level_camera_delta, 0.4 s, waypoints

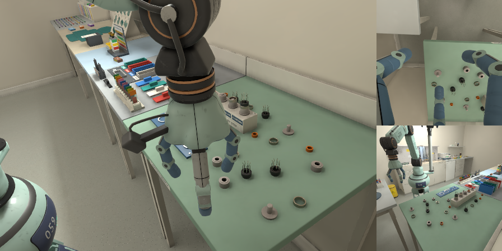R -11 291 294, 0 100 0, -4 0 100, 85, tips 0 -56 147, 42 24 147, -42 24 147. Base. Camera 497, -6 54 84, 99 11 0

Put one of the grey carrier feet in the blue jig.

R529520490500504499468t500516500i483491500m517491500
